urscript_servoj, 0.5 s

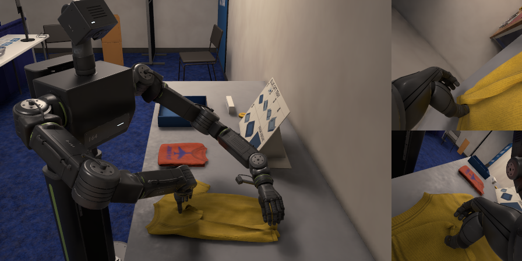R joints 79 13 -111 92 113 -45 -64, 361 81 29, 1 -1 -100, -60 80 -1, 44, tips 12 11 104, 18 68 105, 3 68 105, -10 68 102, -23 70 92. L joints 43 37 -53 64 124 -29 -77, 650 172 44, 37 -40 -84, -57 62 -54, 44, tips 13 -11 105, 18 -67 105, 3 -68 105, -10 -68 102, -23 -70 92. Torso joints 733. Base. Camera 939 -651 808, -51 73 -46, 82 58 1
servoj([1.3818, 0.2212, -1.9368, 1.6042, 1.9704, -0.7802, -1.1127]) # right
rq_move(115) # right
set_thumb([0.012, 0.011, 0.104]) # right
set_index([0.018, 0.068, 0.105]) # right
set_middle([0.003, 0.068, 0.105]) # right
set_ring([-0.010, 0.068, 0.102]) # right
set_little([-0.023, 0.070, 0.092]) # right
servoj([0.7545, 0.6392, -0.9183, 1.1095, 2.1705, -0.5089, -1.3479]) # left
rq_move(115) # left
set_thumb([0.013, -0.011, 0.105]) # left
set_index([0.018, -0.067, 0.105]) # left
set_middle([0.003, -0.068, 0.105]) # left
set_ring([-0.010, -0.068, 0.102]) # left
set_little([-0.023, -0.070, 0.092]) # left
set_torso([0.733])
set_base([0.000, 0.000, 0.0000])

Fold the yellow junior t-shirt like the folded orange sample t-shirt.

servoj([1.4334, 0.2284, -1.9033, 1.6573, 1.9756, -0.8076, -1.0526]) # right
rq_move(114) # right
set_index([0.018, 0.067, 0.105]) # right
servoj([0.8357, 0.7148, -1.0216, 1.1993, 2.0858, -0.4828, -1.1604]) # left
set_thumb([0.012, -0.010, 0.104]) # left
set_middle([0.004, -0.069, 0.104]) # left
set_ring([-0.011, -0.068, 0.102]) # left
set_base([0.000, 0.000, -0.0004])
